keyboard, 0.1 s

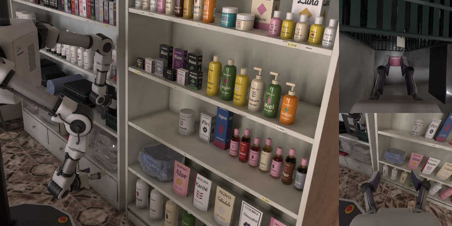R -283 876 1428, 49 15 86, 87 -19 -46, 76. L -250 848 2128, 55 50 67, -77 0 64, 26. Camera 1508, 2 38 92, 100 -4 0

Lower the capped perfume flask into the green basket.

L> f6 x10
